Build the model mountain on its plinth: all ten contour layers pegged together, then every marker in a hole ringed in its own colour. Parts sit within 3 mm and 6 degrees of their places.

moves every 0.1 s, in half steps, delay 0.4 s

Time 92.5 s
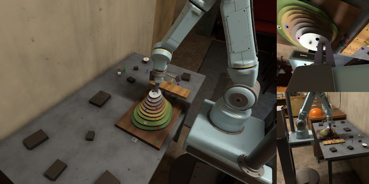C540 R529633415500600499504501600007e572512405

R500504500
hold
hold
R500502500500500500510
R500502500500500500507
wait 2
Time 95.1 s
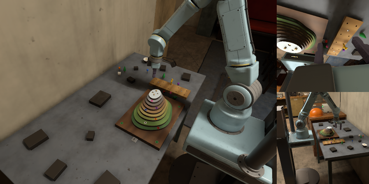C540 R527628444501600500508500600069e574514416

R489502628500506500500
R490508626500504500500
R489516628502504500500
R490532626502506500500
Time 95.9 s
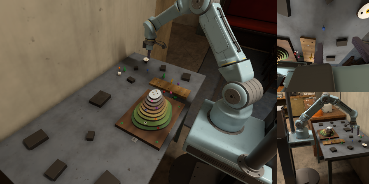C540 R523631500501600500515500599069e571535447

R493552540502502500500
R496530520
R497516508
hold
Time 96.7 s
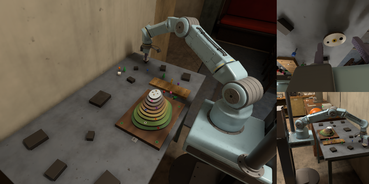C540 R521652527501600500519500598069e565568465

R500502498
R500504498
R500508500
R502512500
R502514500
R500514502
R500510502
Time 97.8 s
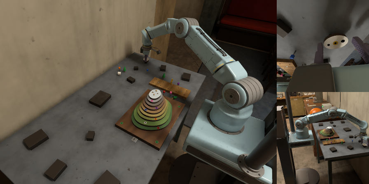C540 R521655527501600501519499598069e564570466

R500500500500500500460
R500500500500500500460
R500500500500500500460
R500500500500500500460
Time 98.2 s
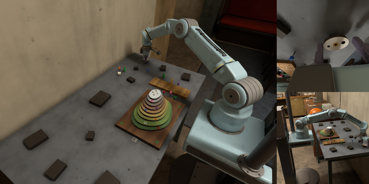C540 R521656527501600500519499598069e564570466

R500500500500500500490
R500500500500500500490
R500500500500500500490
hold
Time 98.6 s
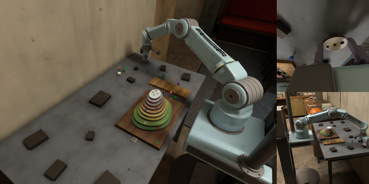C540 R521656527501600501519499598057e564570466

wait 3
R500494500
R500484500
R499460494500502500500
R500438484
R500416462500502500500
R501406438500506500500
R501414407500508500500
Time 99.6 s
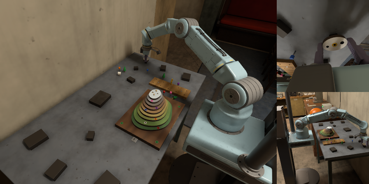C540 R521654527501600500519499598057e564569466

R503434386498510500500
R504460376498510498500
R505482372500510498500
R503496367500512500500
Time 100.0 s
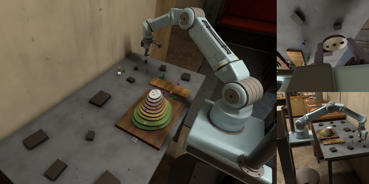C540 R521637519500600501522499598057e567553459

R503498367498512500500
R503500371498510500500
R503500371498510500500
R503500369500512500500
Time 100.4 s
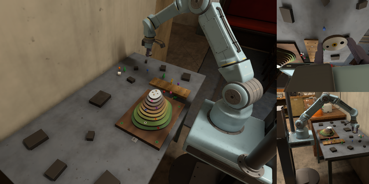C540 R522627493501600501529499596057e570532442

R503500371500512500500
R505500372498510500500
R505500374498510500500
R503500371500510498500
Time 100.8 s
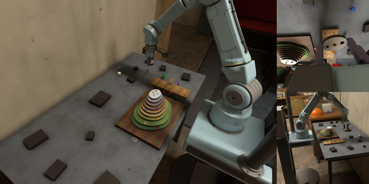C540 R522627464500600500538500593057e570521426

R503500373500510498500
R503500388500510500500
R505500406498508500500
R502504432498506500500
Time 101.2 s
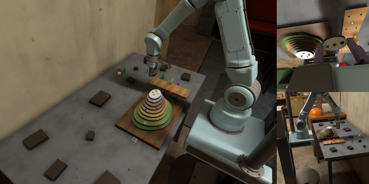C540 R523627436500600500546500589057e571514411

R501506458500504500500
R500510482
R501512494
hold
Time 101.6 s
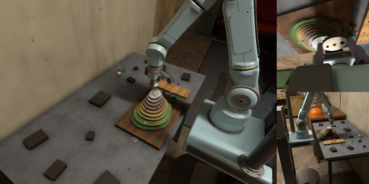C540 R523627411500600500552499585057e571510398

R500502500
hold
hold
hold
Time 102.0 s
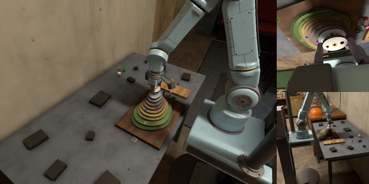C540 R523629405500600500554499584057e570510396

R500504502
R500508502502500500500
R500508502
R500508502502498500500
R500508502
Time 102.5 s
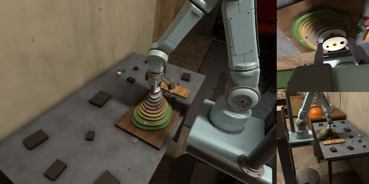C540 R523629405500600500554499584057e570511396

R500508500
R500508500
R500510500
R500508500
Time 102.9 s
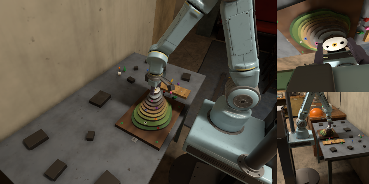C540 R523631406500600502553499585057e568511396

R498506498
hold
R500504500
R500504500
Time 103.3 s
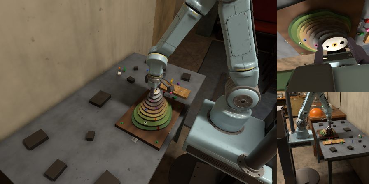C540 R523633406500600502553498585057e567512396

hold
hold
R500502500500500500511
hold
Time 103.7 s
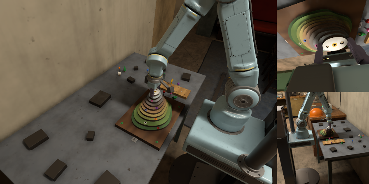C540 R523633405500600502553498585057e566512396

R500500498
hold
hold
hold
hold
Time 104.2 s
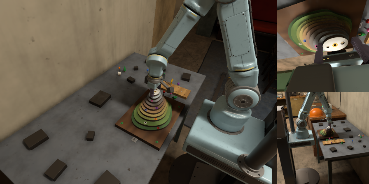C540 R523634405500600502553498585068e566513396

hold
R498492500
R498482498
R500474498
R502472502
R506482515498496498500
R511494527498490498500e511498523
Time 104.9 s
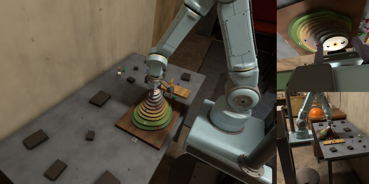C540 R523633405500600502553498585068e566512396

R520500553498484496500
R528502576496476496500
R533502594497472494500
R538500605497468494500
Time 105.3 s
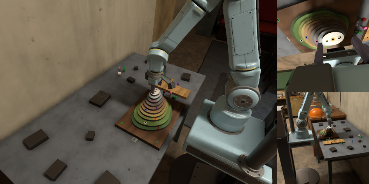C540 R523627406500600502552498585068e571510396

R541500611497466494500
R543500614499466492500
R541502611499466492500
R541506613499464492500
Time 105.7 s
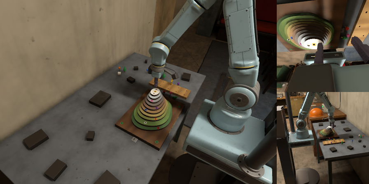C540 R529628422504600500537499593068e574511405

R541520613499464492500
R540534609501466492500
R537552599501470494500
R531562584501476494500
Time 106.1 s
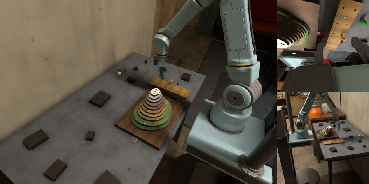C540 R539628446510600499512499599068e577513417

R521560561502482496500
R512550538502488498500
R504532517
R499518506
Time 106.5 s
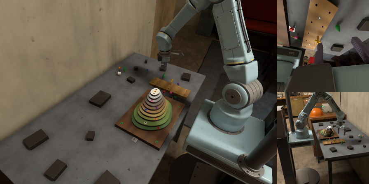C540 R548635470515599502486500599068e578521433

hold
hold
R500500498
hold
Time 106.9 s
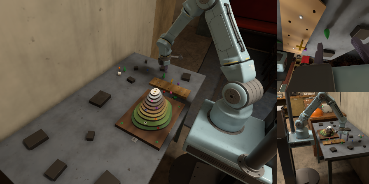C540 R552646480517598504477500597068e575529442

hold
hold
R500502500500498500462
R500504500
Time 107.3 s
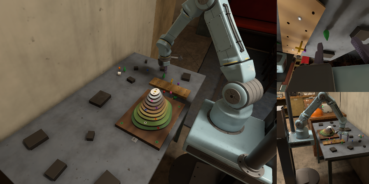C540 R551647480517598504477500597068e575529442

R500512500
R500520500502500500500
R500526500
R500530500
R500532500
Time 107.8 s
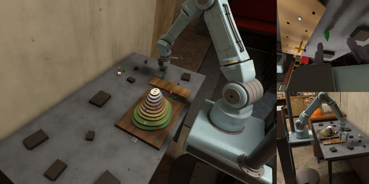C540 R551647480517598504476500597052e575529442

R500528502
R500520502
R500512502
hold
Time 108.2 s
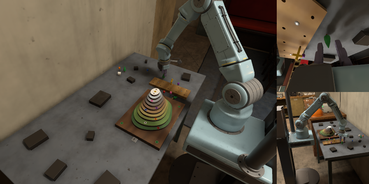C540 R551653480517598505476499597030e572533444

hold
hold
R500500500500500500470
hold
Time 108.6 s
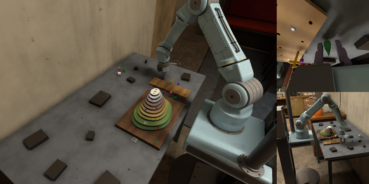C540 R551657480517598505476499597030e570536446

hold
hold
hold
hold
hold
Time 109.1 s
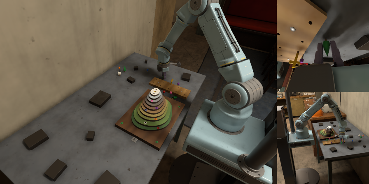C540 R551657480517598505476499597017e570536446

hold
R498496500
R498486498
R499462492500498500500
R498438482
R493414457500496500500
R488402432498492498500
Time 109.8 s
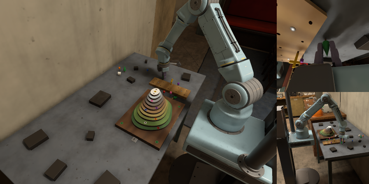C540 R551657480517598505476499597016e570536446

R485404404498488498500
R481414383498486500500
R481438371500484500500
R481464367500484498500
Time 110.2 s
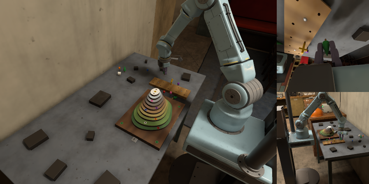C540 R550644475517598506474499597016e575526438

R479484367498484498500
R479496365498484500500
R479500367498484500500
R477502367498484500500
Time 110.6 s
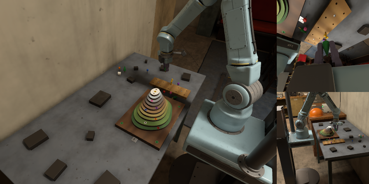C540 R546626451516598508464499593016e581512417

R477502367500484500500
R479506367500484500500
R479518365498484500500
R479534369498484500500
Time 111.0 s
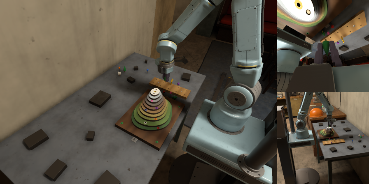C540 R541623422516598509453499588016e581508403

R477552368498484500500
R477568370498486500500
R479578383498488500500e397556448
R482580397500488502500e406560441
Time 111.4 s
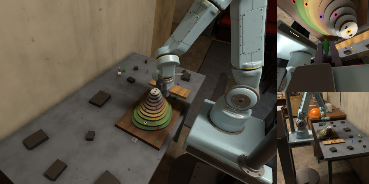C540 R536625393514598511443499582016e576507393

R488566428500492502500e430550446
R493550455498494500500e453538456
R496530479e475522475
R497516492e489510491
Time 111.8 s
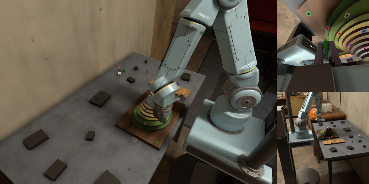C540 R531639365514598512434500575016e556517383

Re496504498
hold
hold
hold
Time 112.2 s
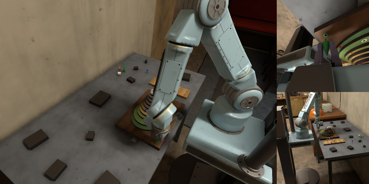C540 R530650354513598512430500572016e545525374

hold
R500502500
R498502502
R496504502
R496504500
R498504500500500502500
R500506500
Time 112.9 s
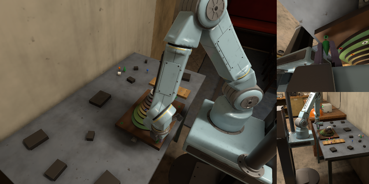C540 R530651353513598512430500572016e544526373

R500508500
R500510500
R500510500
R500510500
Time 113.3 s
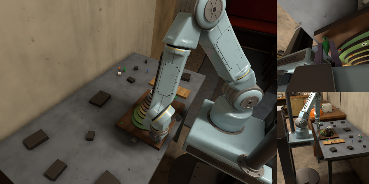C540 R529652354512598512430500572016e543526373

R500508500
hold
R500502500
hold
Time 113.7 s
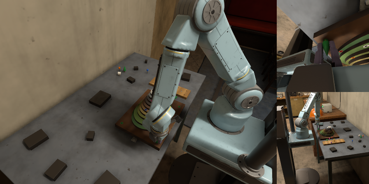C540 R529654354512599512430500572016e542527372

hold
R500500498500500498512
hold
hold
hold
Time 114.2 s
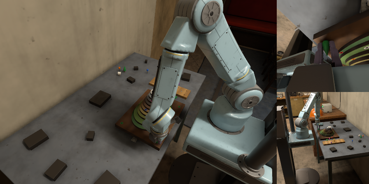C540 R529655354512599512430499572016e542528371

hold
hold
hold
R502494500
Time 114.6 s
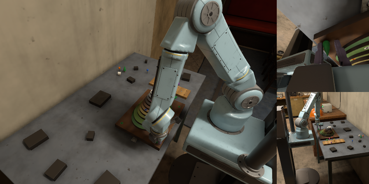C540 R529655353513598513430500572028e541528372

R504484498
R504462498
R502440500
R502418502
R501404506
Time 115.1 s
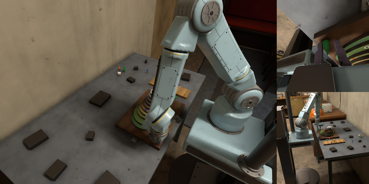C540 R529654353513598513430500572028e542528372

R502410518
R500424538500502500500
R496450566498504502500
R498474590498506502500
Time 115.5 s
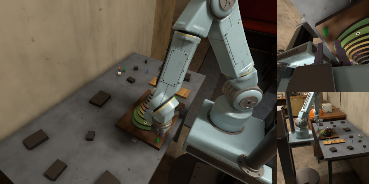C540 R530639353512598512430500572028e551520377

R497492610498506502500
R494498620498506504500
R494500624498506504500
R495500626498508504500
